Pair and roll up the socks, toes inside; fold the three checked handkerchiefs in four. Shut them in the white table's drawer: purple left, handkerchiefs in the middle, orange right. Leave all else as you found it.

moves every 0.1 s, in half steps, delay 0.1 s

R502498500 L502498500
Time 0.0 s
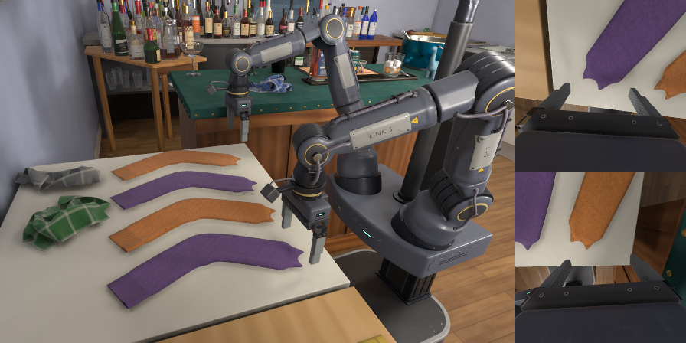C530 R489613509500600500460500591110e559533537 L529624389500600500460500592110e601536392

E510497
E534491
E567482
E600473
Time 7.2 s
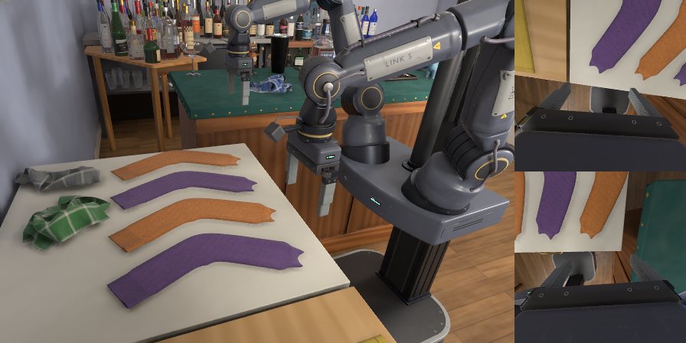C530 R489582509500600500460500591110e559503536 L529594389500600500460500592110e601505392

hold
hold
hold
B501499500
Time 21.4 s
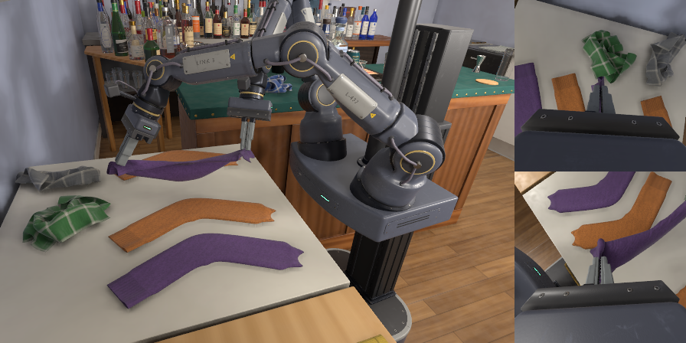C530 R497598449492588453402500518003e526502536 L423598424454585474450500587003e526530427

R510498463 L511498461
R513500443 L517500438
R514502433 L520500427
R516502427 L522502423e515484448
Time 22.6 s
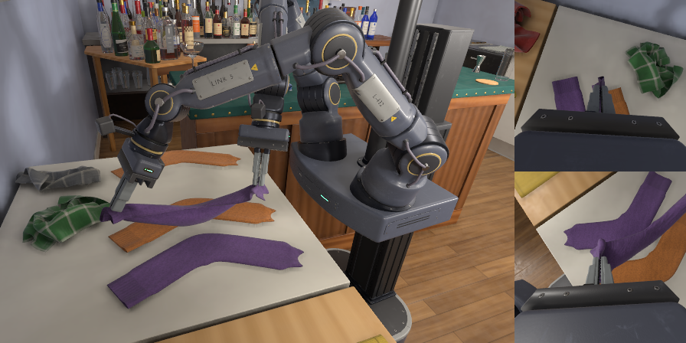C530 R506603409492588454402500518003e513506501 L435603383454585474451500587003e535522403

R515522467 L515524467
R515526469 L515524469
R515524469 L515526469
R514526471 L514524471
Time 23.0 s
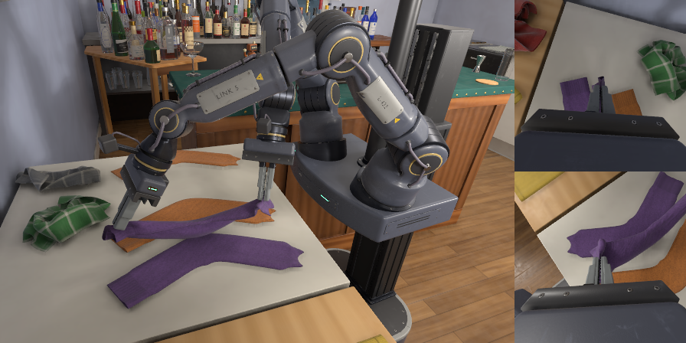C530 R509609402492588454402500518003e514508491 L438608375454585474451500587003e535523399

R513526473 L513526473
R513526473 L513526475
R511526474 L513526475
R510528478 L512528477
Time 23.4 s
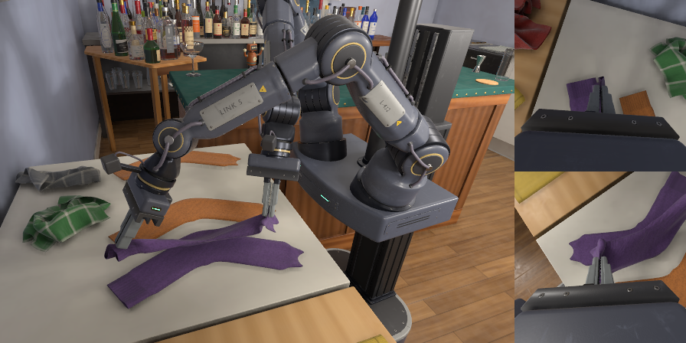C530 R511614397492588454402500518003e515510484 L441613370454585474450500587003e535525396

R511528479 L511528480
R508526482 L510528482
R508526484 L508524484
R507526485 L508524484
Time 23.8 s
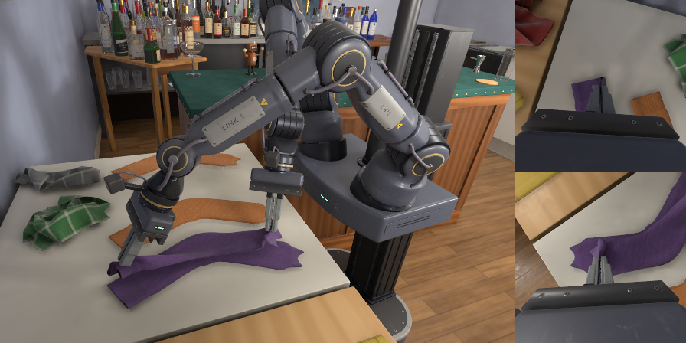C530 R513620392492588454402500518003e516513477 L443620365454585474451500587003e534527394

R507524485 L506524487
R506526487e500518475 L508526488
R506526489e500518475 L506526489
R505518491e502514482 L504520493
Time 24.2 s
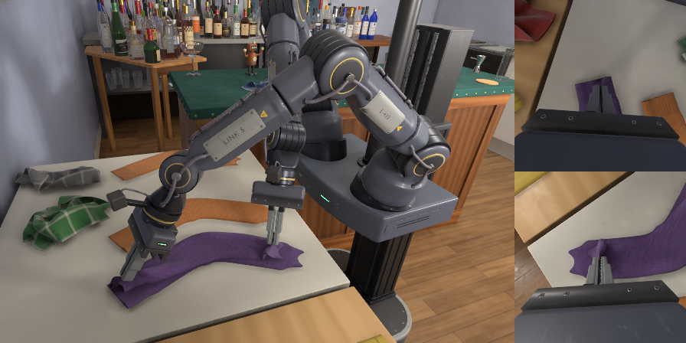C530 R514627388492588454402500518003e517518469 L444627362454585474450500587003e533530391

R504512495e501510485 L503512497
R502506501e498506493 L503506499
R501502503e497504497
hold
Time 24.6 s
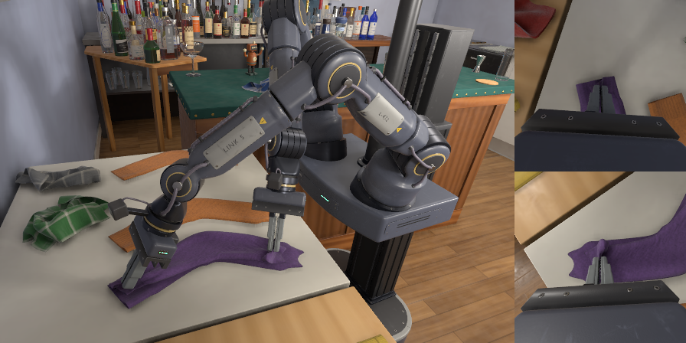C530 R515629387492588454402500518003e518519467 L444629361454585474450500587003e532531391

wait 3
R499498504 L501498504
hold
L501498504
hold
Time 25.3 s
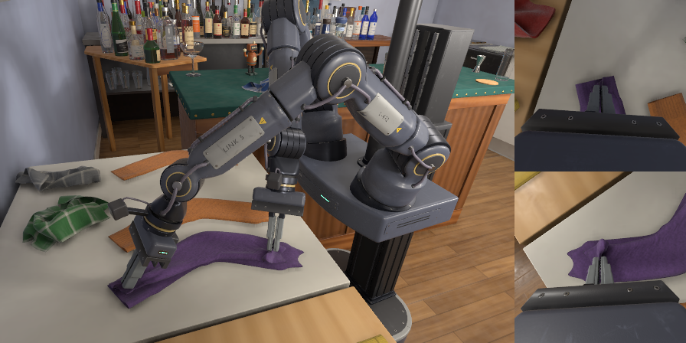C530 R514629388492588454402500518003e518519468 L444629361454585474450500587003e532531391

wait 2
R501502503 L502502501
R503504505 L503504499
R503506505 L503506499
R503506505 L503506499
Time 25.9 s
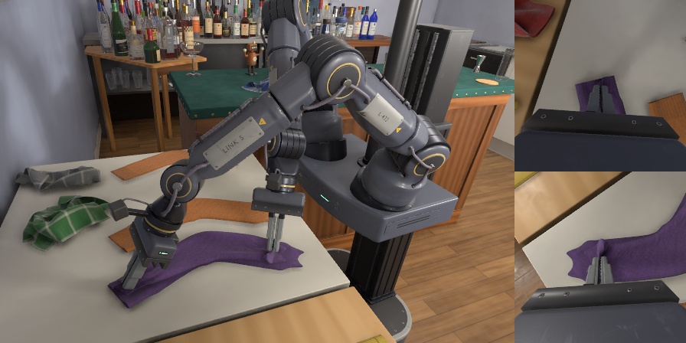C530 R514629388492588454402500518003e518519467 L444629361454585474450500587003e532532391

hold
hold
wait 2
R504500501500500500510 L503502499500500500510
R506500500500500500512
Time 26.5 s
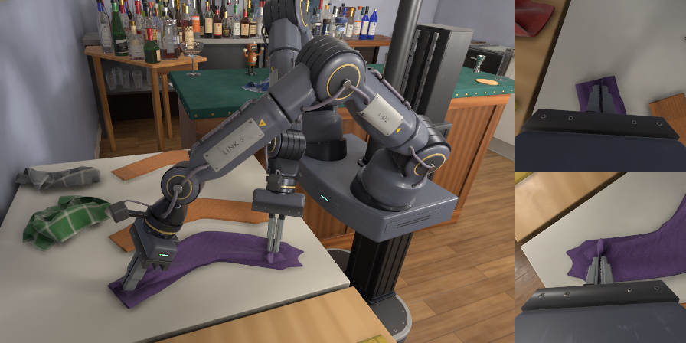C530 R515630388492588453402500518003e519519467 L444630361454585474451500587003e532532391

R509500499
R511500499500500500519 L502502501500500500517
R508500501
R508500501500500500508 L502502501500500500507
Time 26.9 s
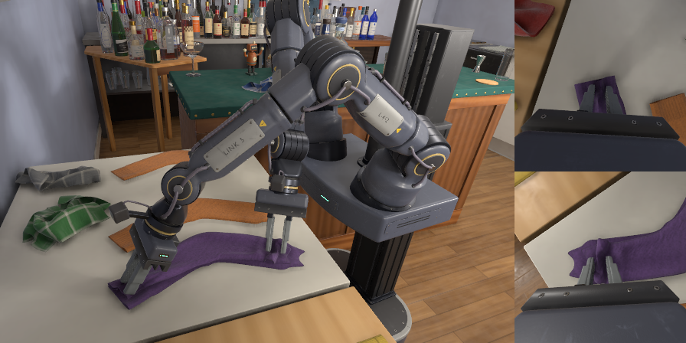C530 R516630388492588454402500518022e520518466 L444630361453585474451499587020e532532390

R510500501
R509500499500500500507 L502502501498500499507
R509500499
R509500499500500500508 L502500501501500498507
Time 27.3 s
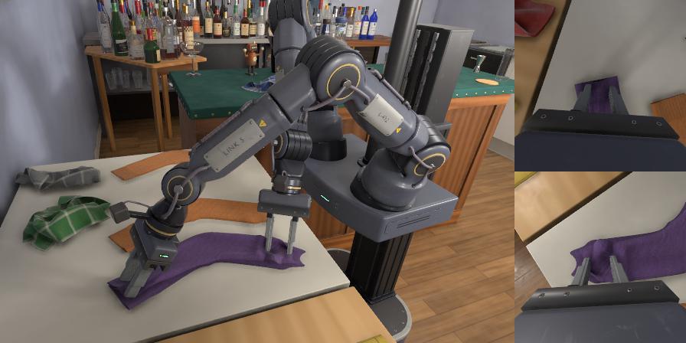C530 R518630388492588454402500518036e521518466 L444630361453584474451500587033e532532391

R511500499
R508500501
hold
R504500501
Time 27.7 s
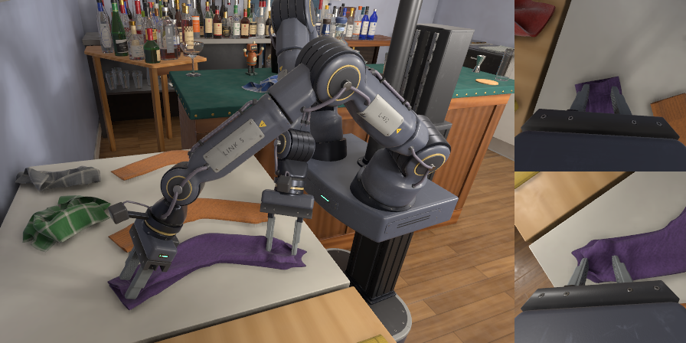C530 R519630388492588454402500518044e523518465 L444630361454585474451500587040e532532390

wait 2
R502488501 L504488501
R501474503 L504474501
R501458504 L507458504
R499446508 L510448508
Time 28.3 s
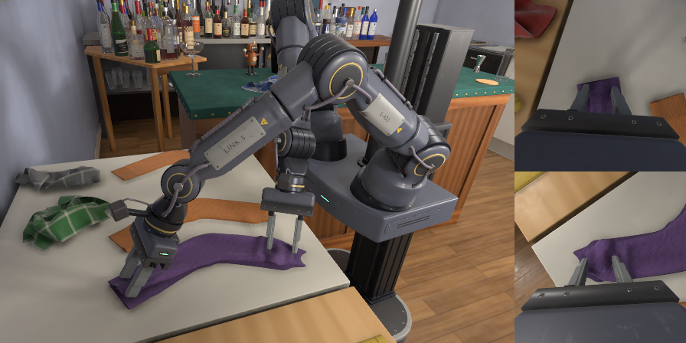C530 R519627388492588454402500518044e522516468 L445627360454585474451500587040e534529390

R489442520500506500500 L518438508501504496500
R478444535502512501500 L527436507503510491500
R462452551503516499500 L535442501504512489500
R449458563501516498500 L540450499504512487500
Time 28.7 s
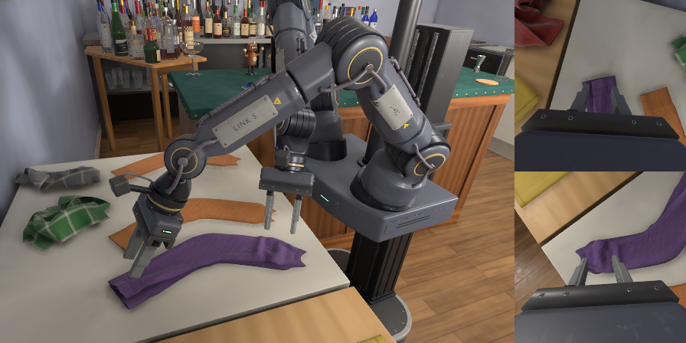C530 R516615393489589455403500523044e520510480 L449614362457587477455501589040e543522387

R444468568500514500500 L540460501506510489500
R443472569502514501500 L541466497505510491500
R440476571502512501500 L544470496503510491500
R438478570500512500500 L543472498503508491500
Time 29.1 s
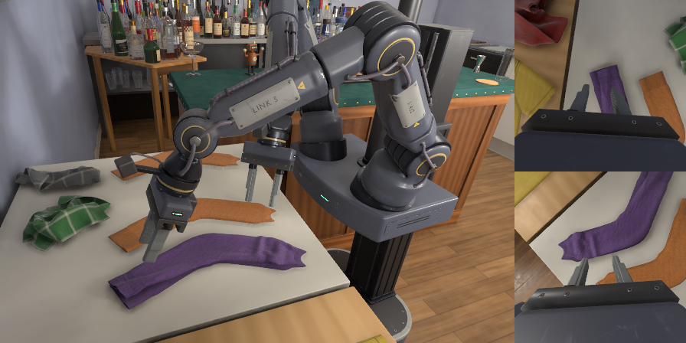C530 R505609405485589457406500533044e518506491 L457606361461591483461501592040e549519384

R439482568501512498500 L540476499503508491500
R436482571503512499500 L542476495503508491500
R437484568502510501500 L542480495503508492500
R435486567502510501500 L544480496504508493500
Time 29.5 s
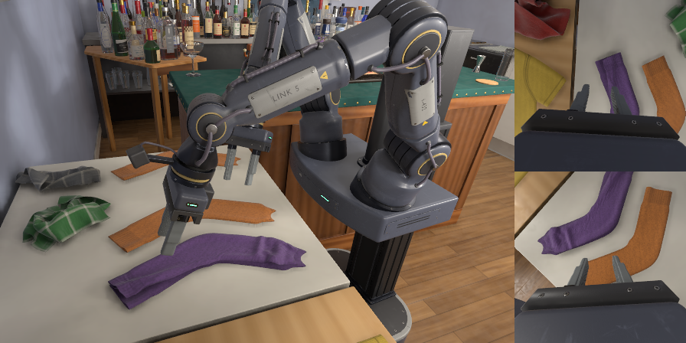C530 R489604422482589459409500542044e515504508 L467601360467594488468501595040e558514382

R433490568502512501500 L545482498505508491500
R430492565500512500500 L545484498503508491500
R430494565500514500500 L545488498503512491500
R426496562502514501497 L547490499503514492500
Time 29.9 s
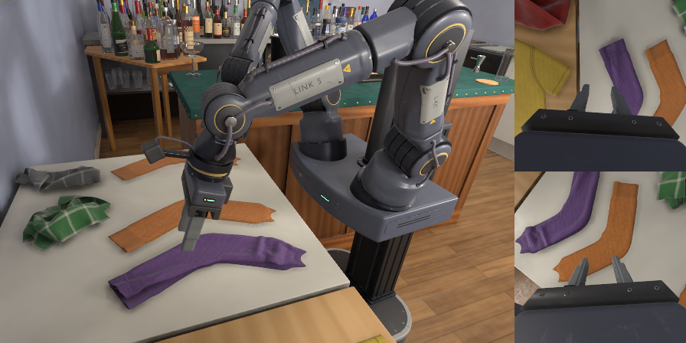C530 R477602434479590461412500548044e514504516 L475598359472596492473500596040e563512381

R426500557500514500500 L547492499500514494500
R422504556499516502496 L549494499499516496500
R421506552499516502500e477516520 L548494501501518496500
R423510548499516502500 L546494501501518496500
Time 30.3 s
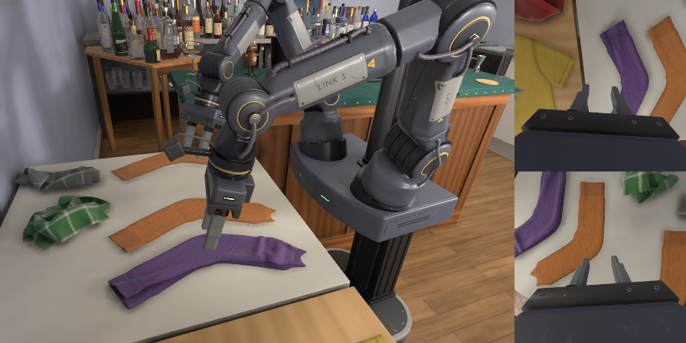C530 R458603448474590464419500559040e510507523 L486596359476597496486500599040e572509380

R419514547499516502500 L546494501499518496500
R418516544499514502497 L546494503499518496500
R419518540497514501500 L546494503501516496500
R417522540497514501500 L544496502501516496500
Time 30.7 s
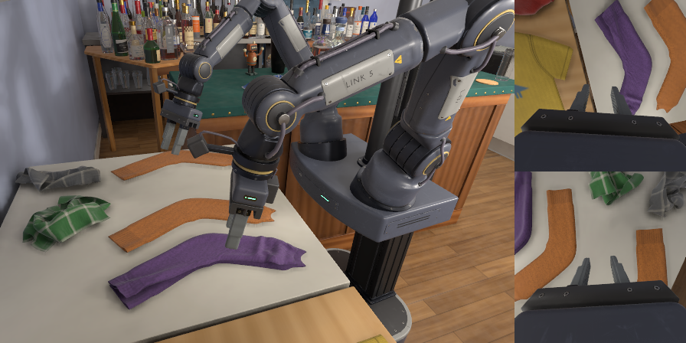C530 R440606458469589466426500567037e503512525 L496595359478598499499501600040e579507380

R416524535499514502500 L544496502499516496500
R417526533499514502497 L544496502499516496500
R416528531499514502500 L546498503501516498500
R421528528499512502500 L541498503501516498500
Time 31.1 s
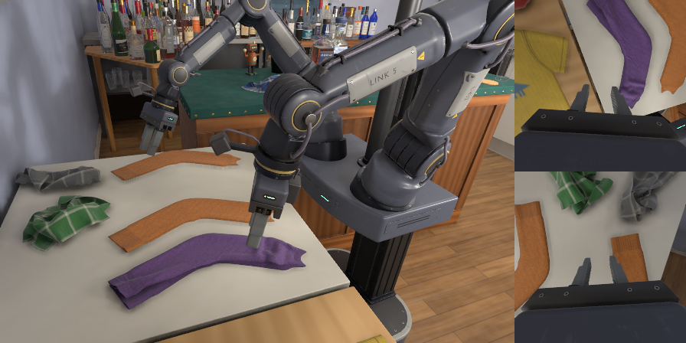C530 R424611465466589469432500574034e497518525 L504594359481598501510500600040e584506381

R437524523499510502500 L533498503499512497500
R459516516499508502500 L523498501499508497500
R478508508 L515498501
hold
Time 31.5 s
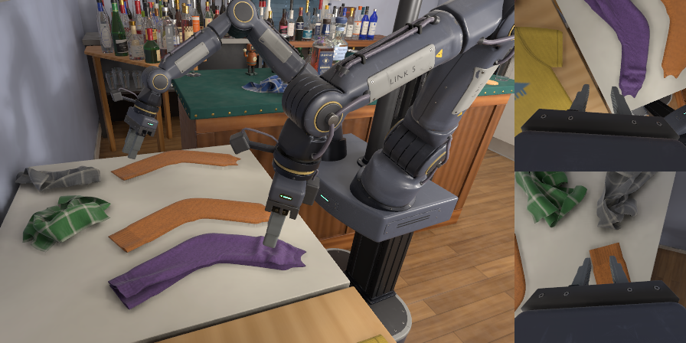C530 R410617470463588471439500579034e489526523 L511594359483598503520500598040e589504383

hold
hold
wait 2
R503498499 L500500500
hold
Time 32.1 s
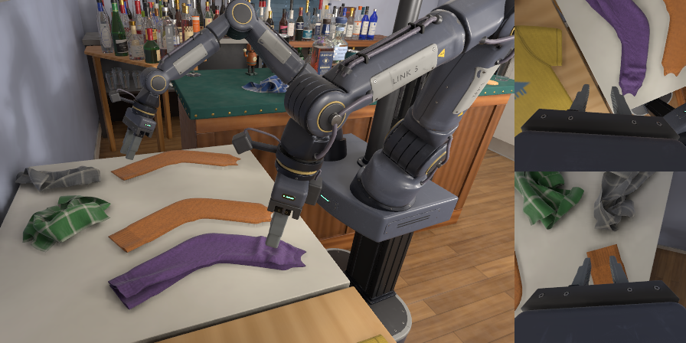C530 R409617469463588471439500579034e489526523 L511594359483598503519500598040e588504383

L503500499
hold
hold
L496498524500506500500
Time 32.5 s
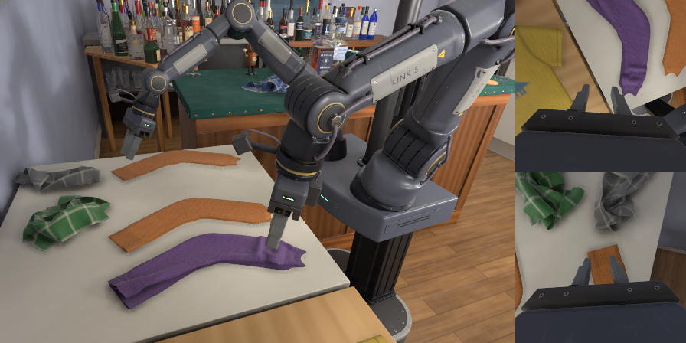C530 R409617469463588471439500579034e489526523 L511595359483598503519500598040e588504383

R502498501 L490498549502512501500
L484500573502518501500
R502498501500498500500 L481500587500522500500
L481500595500524500500
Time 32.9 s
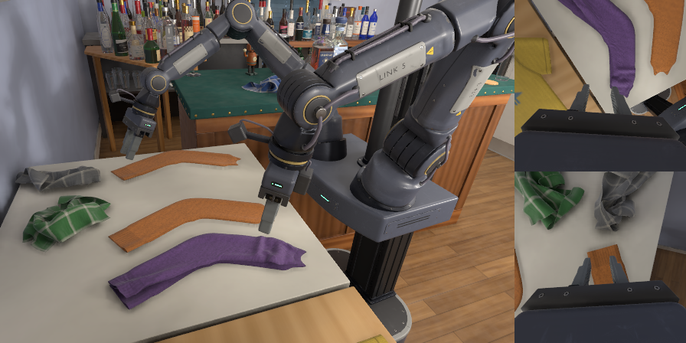C530 R409617469463588471438500579034e489526523 L509595371483598506529500596040e588504384

R500500500501498498500 L480502597502526501497
L480504599502526501497
R500500500 L480504597499526502500
R502500501500498500500 L480504597499526502500e469506498
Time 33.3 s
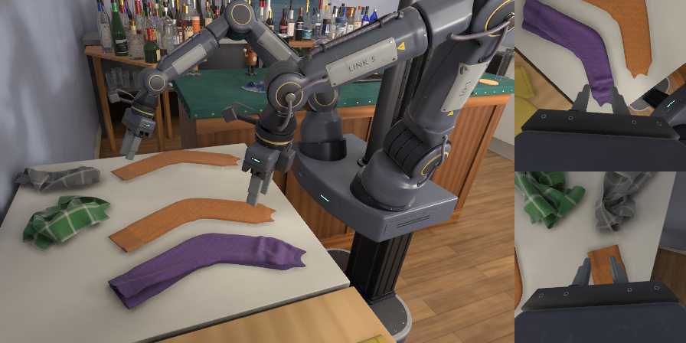C530 R409617469464589471437500578034e488527523 L504595391484598509547500588037e584503385

R502502501 L480506597502528501500
R500502500502498501500 L481508595502528501500
R501500498 L480508597502528501500
R501500498500498500500 L480508597502530501500
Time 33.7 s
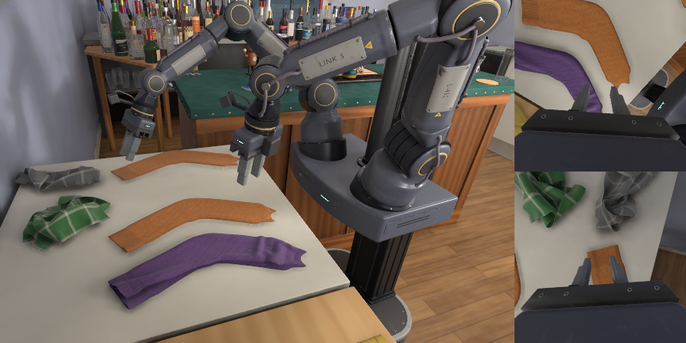C530 R409618469464589471436499577034e488527523 L499597415486598513566500575037e574505386

R500502500501498498500 L478510596501530503500
R500504500501498498500 L479512594501532503500
R501502498500498500500 L481512595502532501500
R501502498500498500500 L481514593502532501500
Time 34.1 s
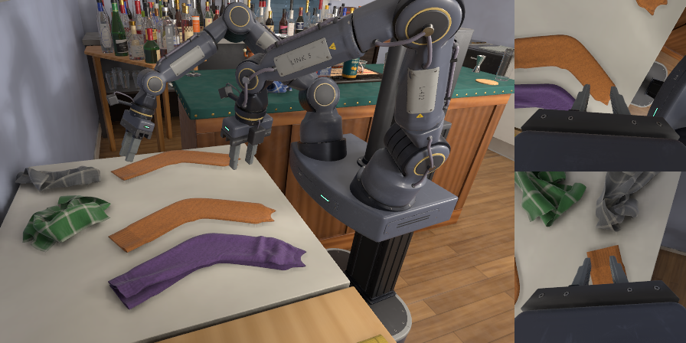C530 R409619469466589471435500576034e487528523 L494600433489598516580500560037e565507389

R501502498 L480514592501532503497
R500504500500498500500 L481514588501532503500
R500504500500498500497 L484516585502532501500
R500504500503498499500 L483516581502532501500
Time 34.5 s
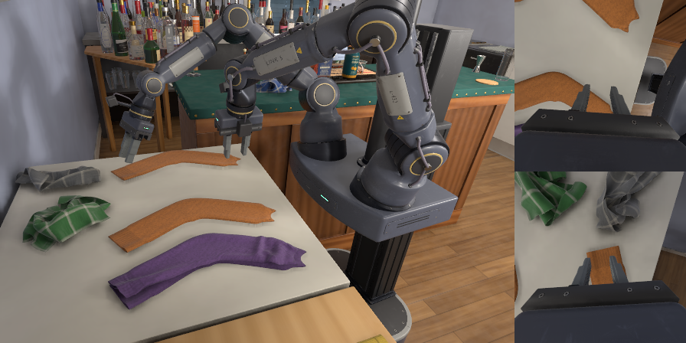C530 R408620469466589470434500575034e486529523 L489604455493598519593500536037e547513397

R501504498503498499500 L485516575501530503500
R501504498 L488518568499526502500
R501504498 L487520565500522500500
R500504500 L486522561502520501500
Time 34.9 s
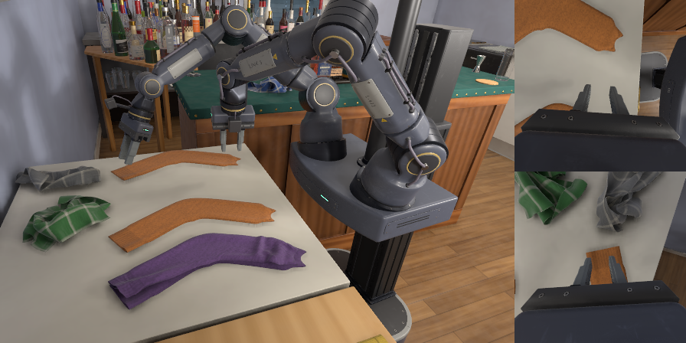C530 R408621469467590471433500575031e485530523 L486607468496598520598500519034e539518403

R500506500 L489526558501520503500
R501506498 L490530554499518502500
R501508498 L490532554500518500500
R501508498 L489534551500520500500
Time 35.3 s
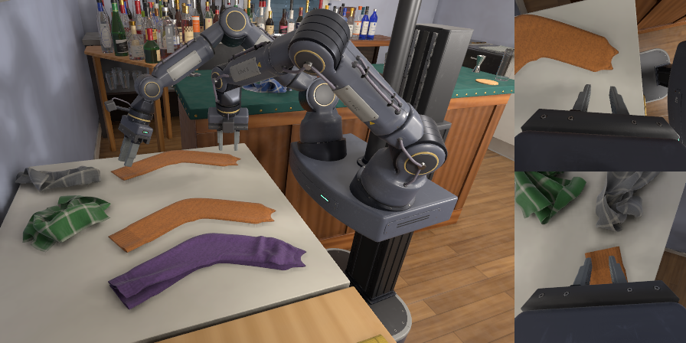C530 R407623468467590471433500575031e485532522 L483614482500598520600500503034e529526414

R501508498 L489538551502520501500
R499508497 L490540547502520501500
R499508497 L492540544499520502497
R501508498 L494532536499516502500
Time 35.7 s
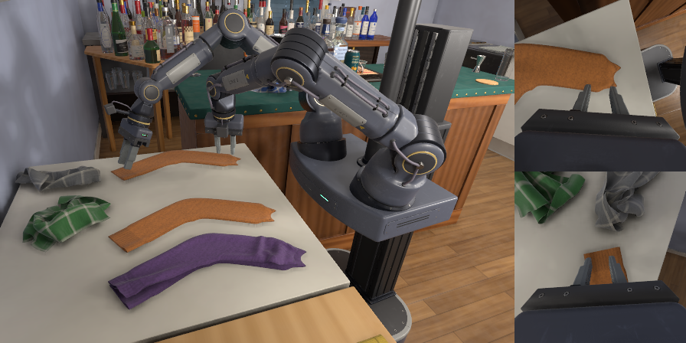C530 R407625468467590471433500575031e484533522 L480623493503598520599500487034e522535423

R503506499 L498522525500510500500
L501510511502506501500
R503498499
hold
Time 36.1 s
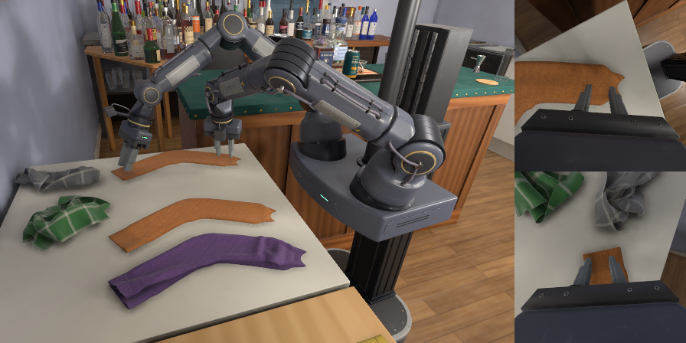C530 R407626468467590471433500575031e483534522 L480626496504598521598500482031e520539426

hold
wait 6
R503500499 L503500499
R503504499 L503504499
R503506499 L503508499
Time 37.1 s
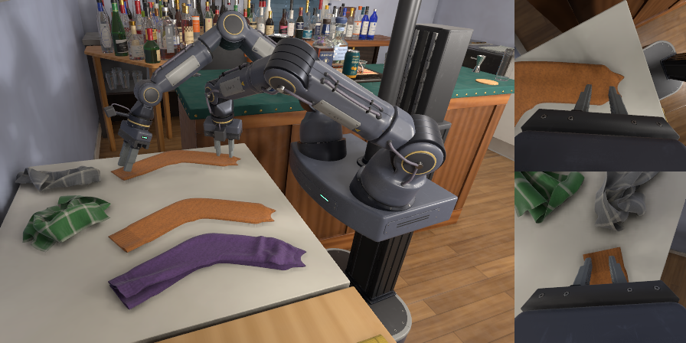C530 R407627468467590471433500575031e483534522 L480627496504598521598500482031e520539426

R502508501 L503510499
R502508501 L503510499
R503510499 L503512499
R503508499 L501512498
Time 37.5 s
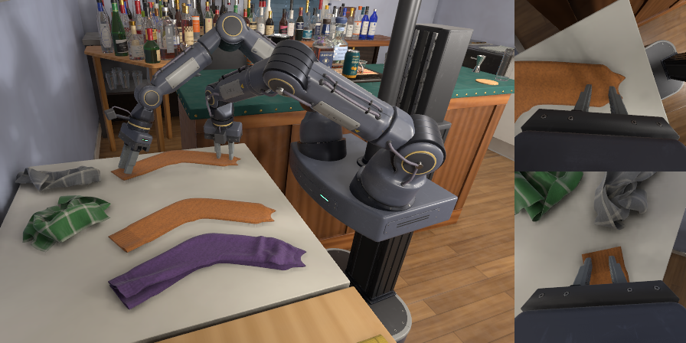C530 R407629468467590471433500575031e482535521 L480629496504598521598500482031e520540426

R503508499 L503510499
R503506499 L503508499
R503504499 L503504499
L503502499
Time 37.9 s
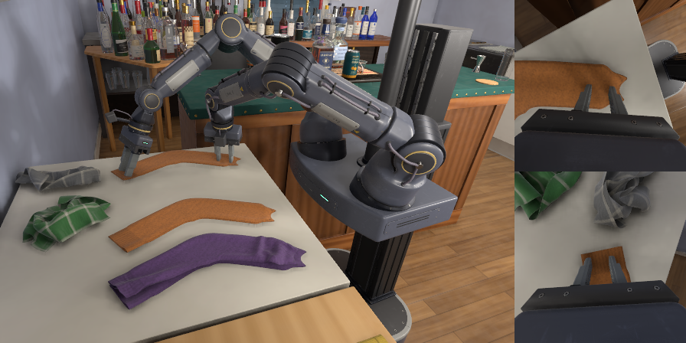C530 R407631468467590471433500575031e482536521 L480631496503598521598500482031e519541426

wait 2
R503500499500500500494 L500502500500500500494
R503500499500500500490 L498502499500500500490
L497502501
R502500501500500500490 L497502501500500500490
R502500501500500500492 L498502499500500500492
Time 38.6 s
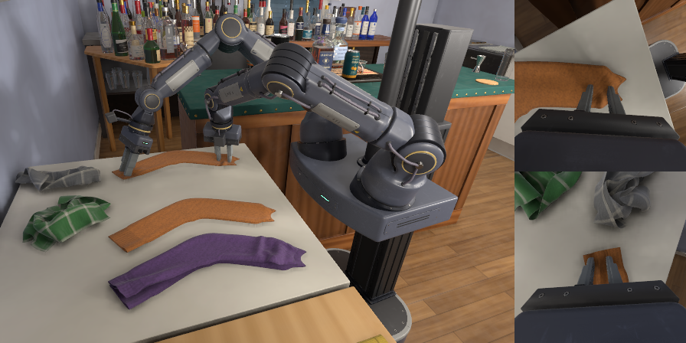C530 R407631468467590471433500575018e482536521 L479631496503598521598500482021e519541427

R502502501500500500491 L498502499500500500490
R503502499500500500496 L498502499500500500496
R503502499500500500497 L498502499500500500494
L498502499500500500497
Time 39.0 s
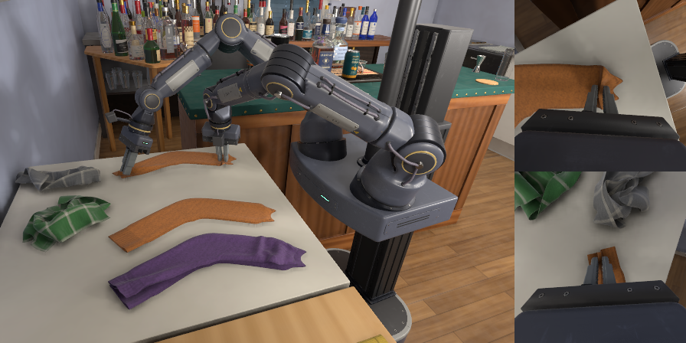C530 R407631468467590471433500575007e482536521 L478631497503598521598500482004e519542427

L498502499500500500495
L497502501
L497502501
hold
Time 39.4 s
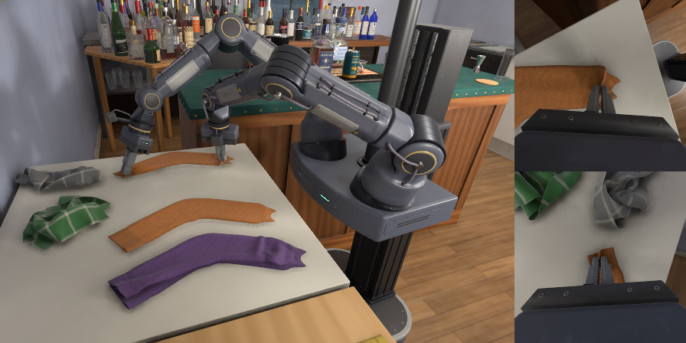C530 R407631468467590471433500575003e482536521 L477631497504598521598500482004e519542427

hold
hold
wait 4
R504486499 L501486498
R505468497 L501468496
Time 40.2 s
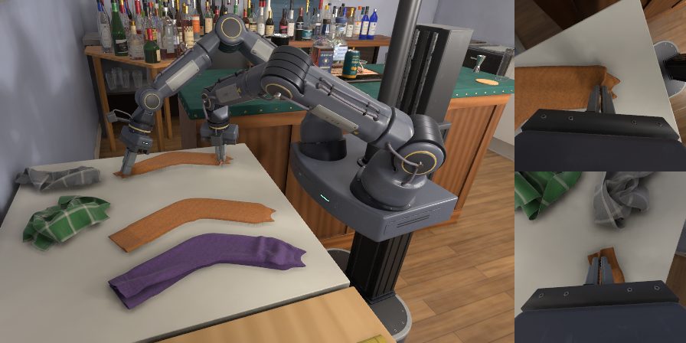C530 R407630468467590471433500575003e482535521 L477630497504598521598500482003e519542427

R506446494 L504446493e508480488
R510432491 L508432490e512474483
R511428485 L508428484
R511430479 L509432480
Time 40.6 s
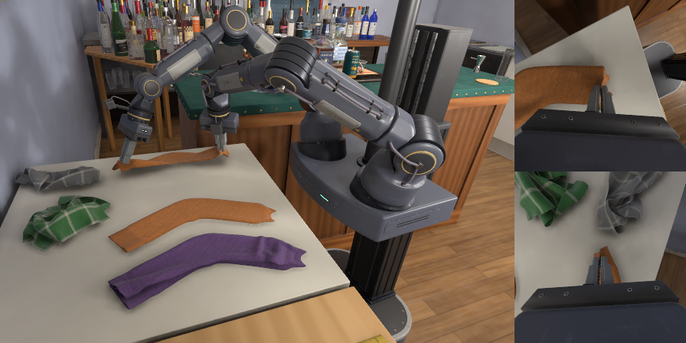C530 R408619467467590471433500575003e485531522 L477619495503598521598500482003e521538425

R512434470 L510434470
R515440463 L515440461
R519446456 L519446456
R521450450 L521452450
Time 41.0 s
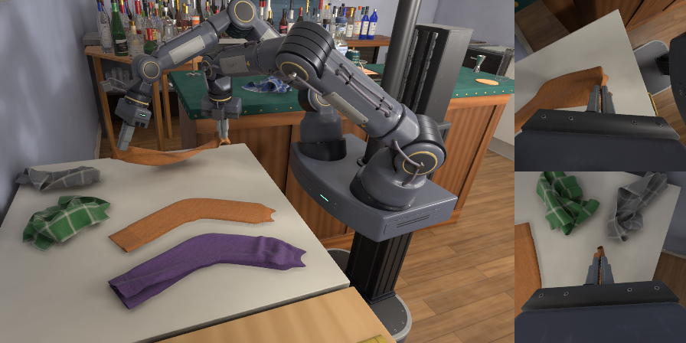C530 R410606460467590471433500575003e490525519 L480606488503598521598500482003e526530419

R521458444 L521460444
R522470440 L522470440
R524484436 L524484436
R525492432 L525492432
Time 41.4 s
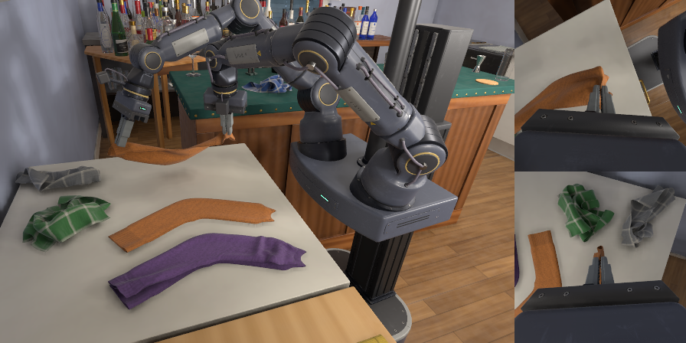C530 R415598446467590471433500575003e492521511 L484598474503598521598500482003e534522406

R525498430 L525498432
R525500432 L525500432
R522500434e494514460 L525502432
R522502434 L524502434
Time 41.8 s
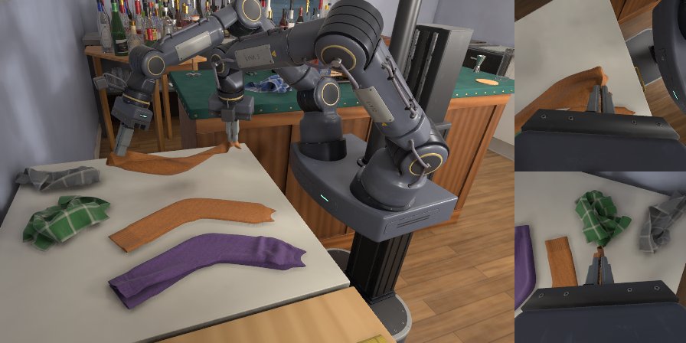C530 R419598433467590471433500575003e493522504 L489598461503598521598500482003e540519398

R518502447 L520502448
R514500465 L513502467
R507500485 L508500484
hold
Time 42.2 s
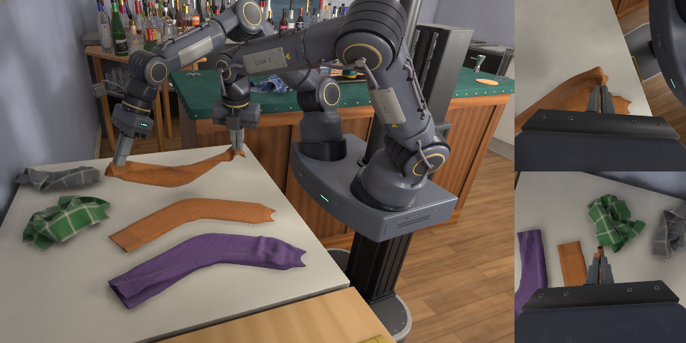C530 R423599423467590471433500575003e492524497 L492599451503598521598500482003e546518390

R502498501
R502498501
hold
hold
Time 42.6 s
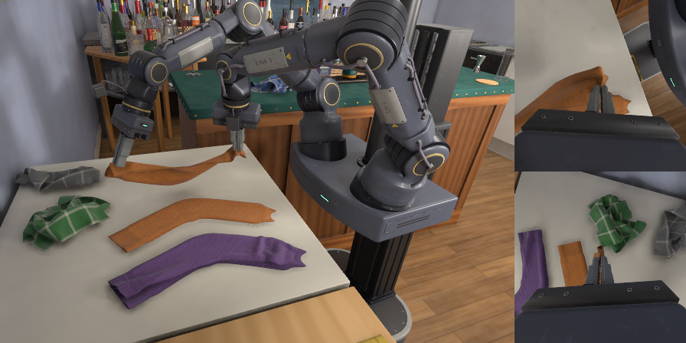C530 R423599423467590471433500575003e492524496 L492599451504598521598500482003e546517390

hold
L501500503
hold
hold
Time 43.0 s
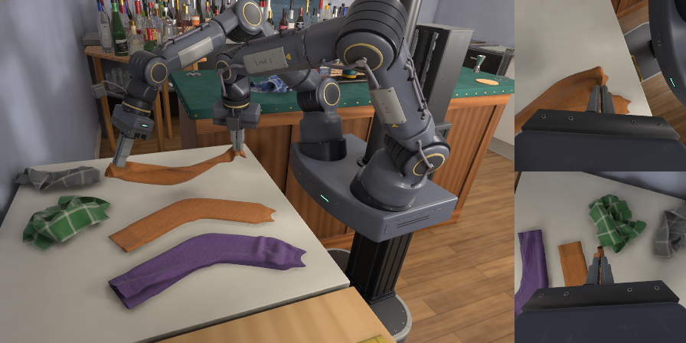C530 R423599423467590471433500575003e492524496 L492599451504598521598500482003e546517390

hold
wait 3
R504504493 L504504493
R508508484 L507508485
R513514475 L510514476
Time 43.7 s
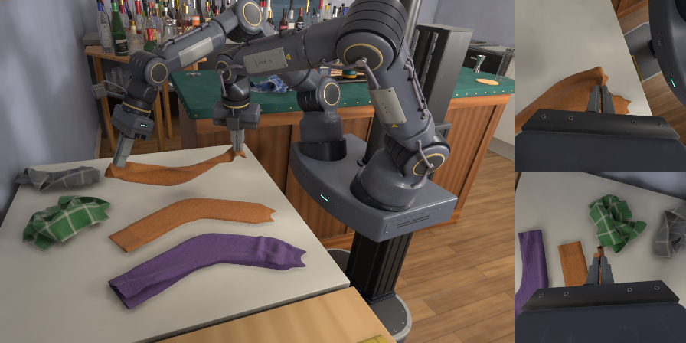C530 R423600422467590471433500575003e492525495 L492600450504598521598500482003e547518389

R515518469 L514520471
R515522467 L515522469
R515522467 L514522471
R515522469 L514524471e505510479
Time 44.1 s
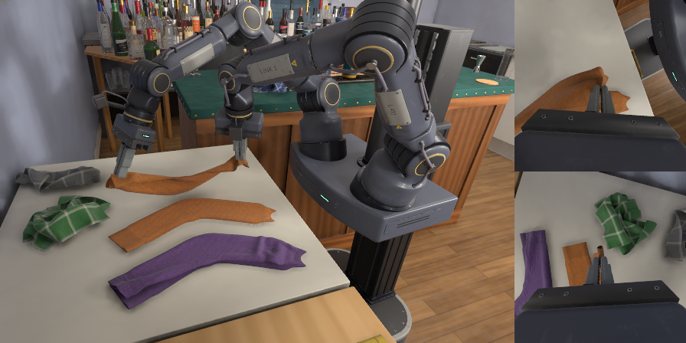C530 R426604415467590471433500575003e492527490 L495604444503598521598500482003e549518385

R513522473 L513524473
R513524475 L513524475
R513522475 L511524474
R512524477 L511524474
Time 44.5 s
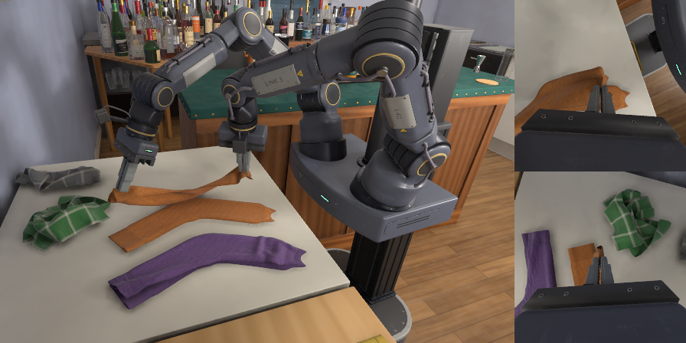C530 R428609410467590471433500575003e492529486 L497609439504598521598500482003e551519382

R510524476 L512524477
R510526476 L511526479
R511526479 L511526479
R510524482 L509524480
